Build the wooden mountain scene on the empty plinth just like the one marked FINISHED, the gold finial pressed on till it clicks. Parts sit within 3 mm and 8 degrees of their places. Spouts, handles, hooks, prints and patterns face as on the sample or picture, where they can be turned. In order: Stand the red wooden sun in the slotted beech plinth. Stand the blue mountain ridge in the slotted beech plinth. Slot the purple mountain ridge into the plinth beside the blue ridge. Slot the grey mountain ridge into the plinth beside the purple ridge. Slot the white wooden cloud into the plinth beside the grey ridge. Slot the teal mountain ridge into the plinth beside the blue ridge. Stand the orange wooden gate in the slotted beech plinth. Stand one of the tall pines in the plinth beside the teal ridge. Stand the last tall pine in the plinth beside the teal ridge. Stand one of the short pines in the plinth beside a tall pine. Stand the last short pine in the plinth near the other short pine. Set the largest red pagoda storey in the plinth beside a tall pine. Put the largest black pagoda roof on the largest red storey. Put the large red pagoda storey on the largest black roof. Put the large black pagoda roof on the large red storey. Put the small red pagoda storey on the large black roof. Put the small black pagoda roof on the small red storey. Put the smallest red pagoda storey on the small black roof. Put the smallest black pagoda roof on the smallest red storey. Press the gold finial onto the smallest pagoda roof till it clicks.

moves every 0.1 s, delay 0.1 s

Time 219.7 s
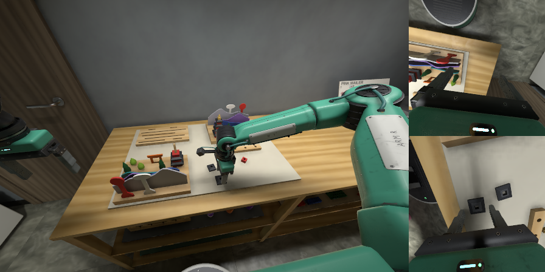C539 R520631338499600499482501598058e606542330 L396581307500600500401500484110e340547235 E491539

R500509499
R501514500
R501516500
R501513499
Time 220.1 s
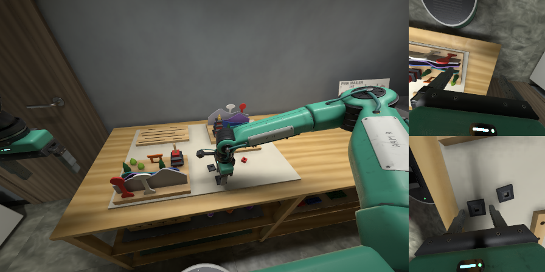C539 R520636338499600499482501598058e605545331 L396581307500600500401500484110e340547235 E491539

R501508499
L501499499
hold
hold
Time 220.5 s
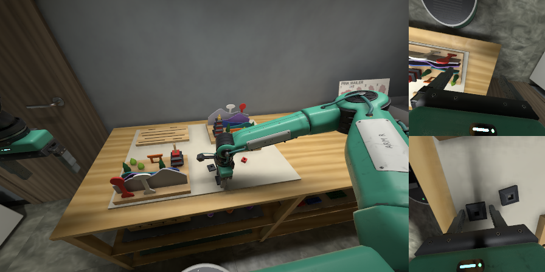C539 R520639338499600499482501598058e605547332 L396581307500600500401500484110e340547235 E491539

R501500499500500500473
hold
hold
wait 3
R500493500
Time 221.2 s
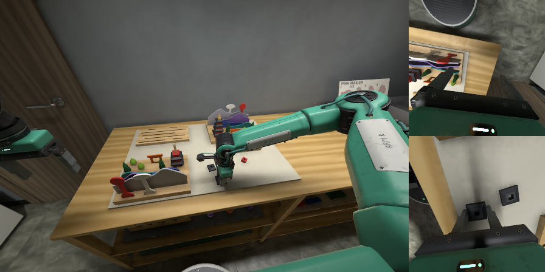C539 R520639338499600499482501598043e605547332 L396581307500600500401500484110e340547236 E491539

R498486501
R493474502
R487465504
R479460508e483478503
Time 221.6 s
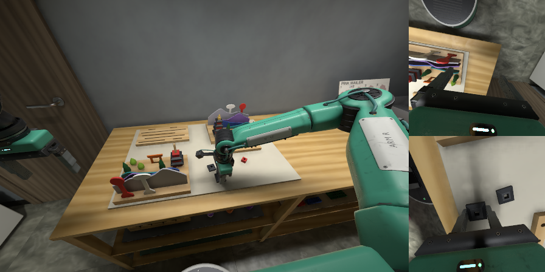C539 R517631339499600499482501598043e603542331 L396581307500600500401500484110e340547235 E491539

R472459511500501500500
R467460512
R465463513
R463466514
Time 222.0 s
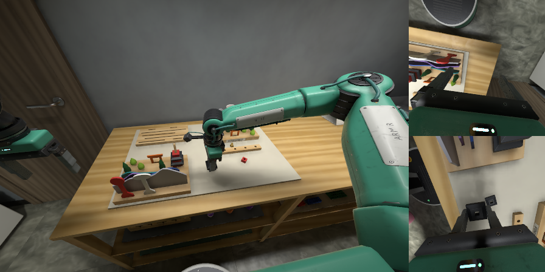C539 R504614345499600499483501598043e592533334 L396581307500600500401500484110e340547236 E491539

R462469515
R459471516e459489506
R459474516e458489504
R459479516
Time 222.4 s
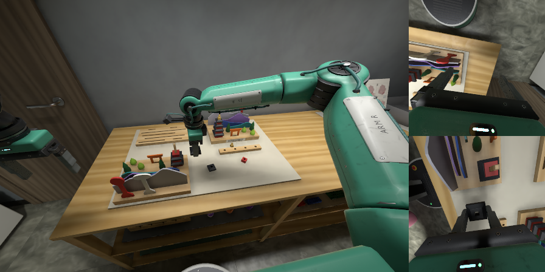C539 R487601352499600499483501598043e574528336 L396581307500600500401500484110e340547235 E491539

R461485515
R468495512
R477504508
R487508505501501501500
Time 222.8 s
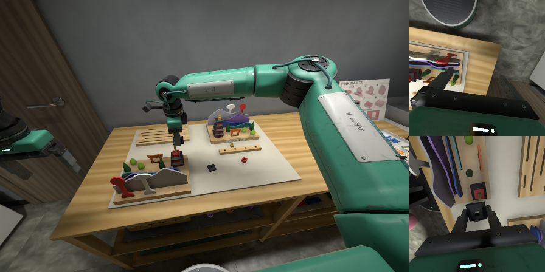C539 R471597358500600499483501598043e560529337 L396581307500600500401500484110e340547236 E491539

R495507502
R500504500
R502501499500500500500
hold
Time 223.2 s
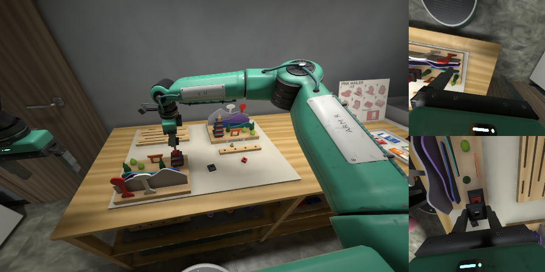C539 R468599359499600500484500599043e558531338 L396581307500600500401500484110e340547235 E491539

hold
hold
R501500499
R501502498
R501503498
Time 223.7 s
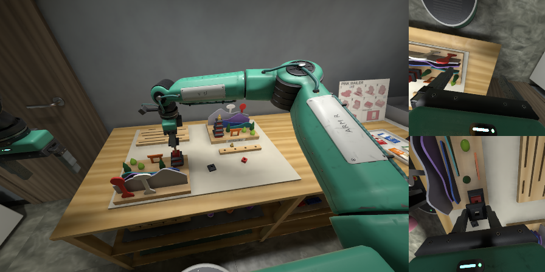C539 R468600359499600499484500599043e558531338 L396581307500600500401500484110e340547235 E491539

R501503499
R501503499
R501502499
R501502499
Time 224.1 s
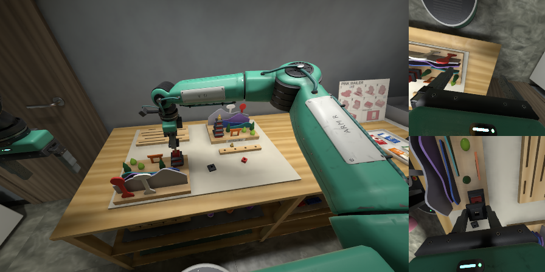C539 R468602359499600499484500599043e558532338 L396581307500600500401500484110e340547235 E491539

R501502499
R501503499
R501503499
hold
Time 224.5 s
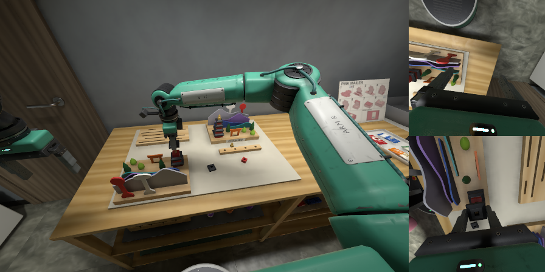C539 R468603359499600499483500599043e558532338 L396581307500600500401500484110e340547235 E491539

hold
R501499499
hold
R501500499
R501506499
R501512499
R501518499
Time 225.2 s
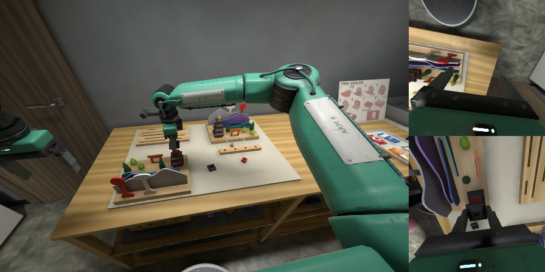C539 R468605359499600499484500599043e558534339 L396581307500600500401500484110e340547236 E491539

R501522499
R501518499
R501511499
R501505499
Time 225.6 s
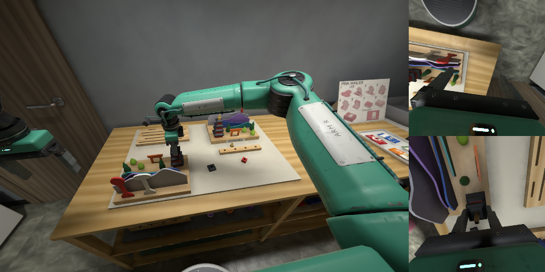C539 R468613359499600499484501599043e557538340 L396581307500600500401500484110e340547235 E491539

hold
hold
R501499500500500500510
hold
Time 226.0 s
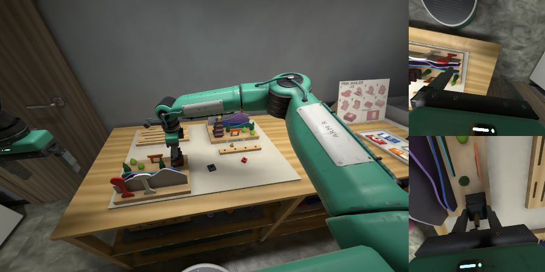C539 R468614359499600499484500599043e557538340 L396581307500600500401500484110e340547235 E491539

hold
hold
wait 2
R501493499
R502487499
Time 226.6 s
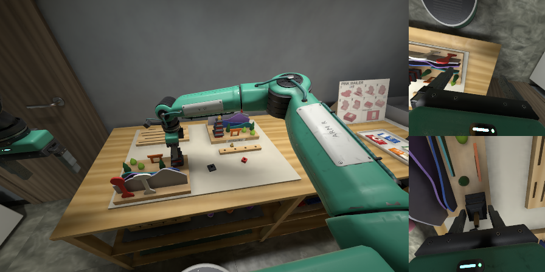C539 R468614359499600499484501599053e557538340 L396581307500600500401500484110e340547235 E491539

R507484500500498500500
R516483500500496500500
R530487502500493500500e526492498
R543492504500489500500e537494497
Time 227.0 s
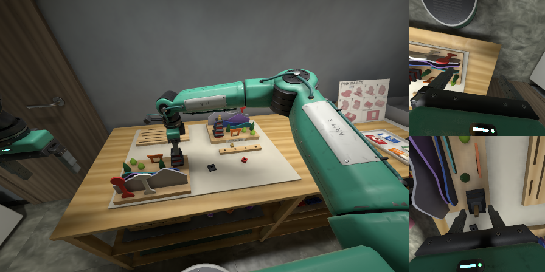C539 R473608359499600499479500598053e565534339 L396581307500600500401500484110e340547235 E491539

R551499504500487500500
R553504504500486500500
R553507504500486500500
R553508504500486500500
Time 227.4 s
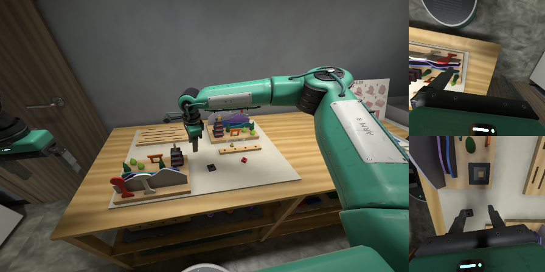C539 R494608361499600500460500592053e585535336 L396581307500600500401500484110e340547235 E491539

R552510504499487500500e543508489
R553512504499487499500
R551513504500487499500
R552515504500486500500
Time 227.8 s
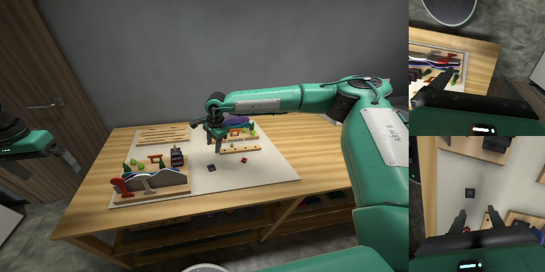C539 R517613363499600499442500582053e604540330 L396581307500600500401500484110e340547235 E491539

R551516504500487500500
R550518504500487500500e533512482
R546519504500488500500e529509482
R541519503500489500500
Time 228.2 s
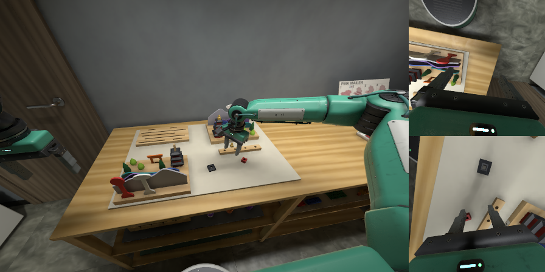C539 R539621365499600499427500568053e620545322 L396581307500600500401500484110e340547235 E491539

R533519502500491500500
R524517502500494499500
R514513501500497499500
R507509500
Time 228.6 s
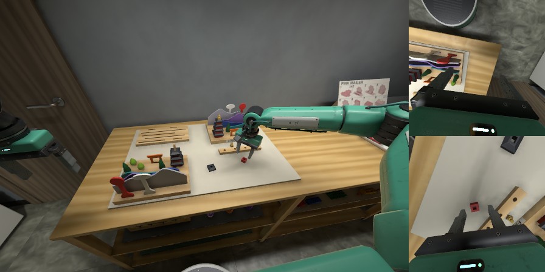C539 R551629367499600498419500559053e626549318 L396581307500600500401500484110e340547235 E491539

R502504499501499500500
hold
hold
hold
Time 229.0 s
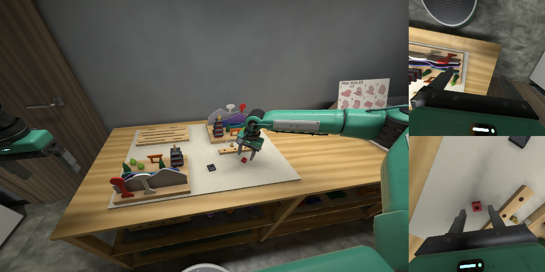C539 R552631367499600499419500558053e627550317 L396581307500600500401500484110e340547235 E491539

R501504500500501500485
R501509500500502500500
R501514499
R500516499
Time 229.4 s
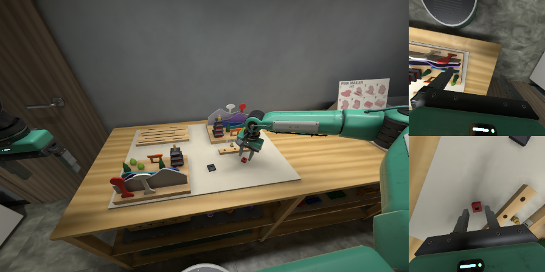C539 R552634367499600499420500560038e626551318 L396581307500600500401500484110e340547235 E491539

R500513500
R500508499
hold
hold
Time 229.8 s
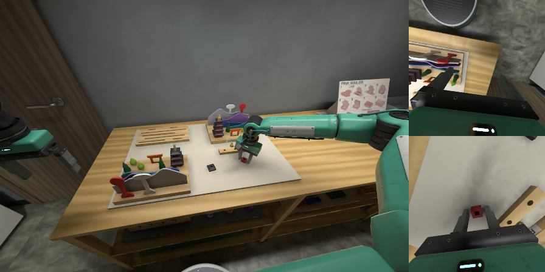C539 R552639366499600499420500560038e626553319 L396581307500600500401500484110e340547235 E491539

R501499500
hold
R500499500500500500473
R500499499
hold
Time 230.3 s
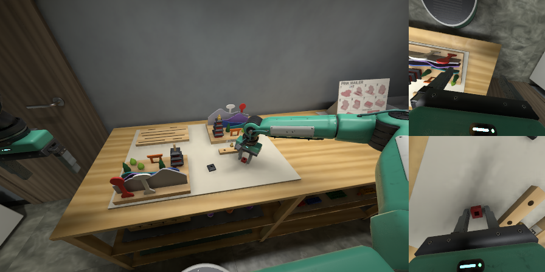C539 R552639367499600499420500560023e626553319 L396581307500600500401500484110e340547235 E491539

hold
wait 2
R498494499
R494487499500498500500
R485479498500495500500e491488506
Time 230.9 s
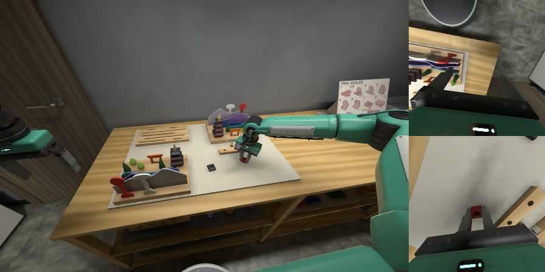C539 R551637367499600499419500559023e625552319 L396581307500600500401500484110e340547235 E491539

R475474496500493500500
R465470495500491500500
R459470495500489500500
R457470495500488500500
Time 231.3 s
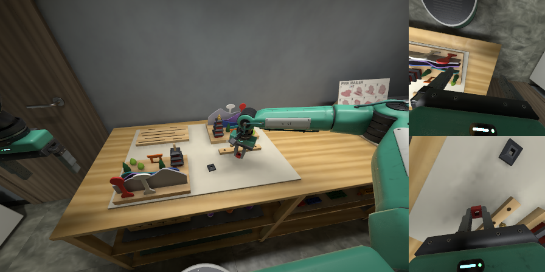C539 R539626365499600499413500549023e617546324 L396581307500600500401500484110e340547236 E491539

R457472494500488500500
R456473495500488501500e466486516
R455474495500487501500e464484515
R455475494500487500500
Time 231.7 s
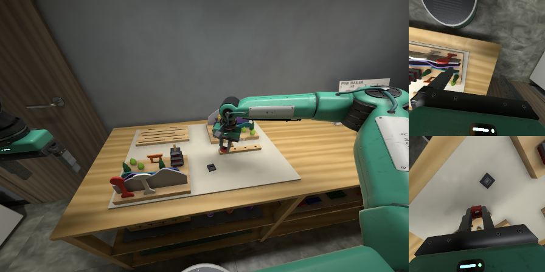C539 R520614364499600499405500532023e603540331 L396581307500600500401500484110e340547235 E491539

R454476495500488500500
R454477495500488500500
R454478494500487500500
R453479494501486501500
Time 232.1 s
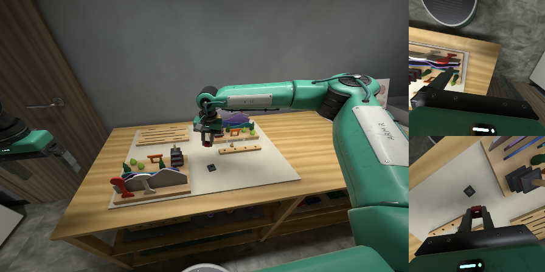C539 R500604362500600498401500513023e585536336 L396581307500600500401500484110e340547235 E491539

R453481494500487501500e456493506
R455485495500487501500e456493504
R458489495500488500500e458498503
R465495496501490500500
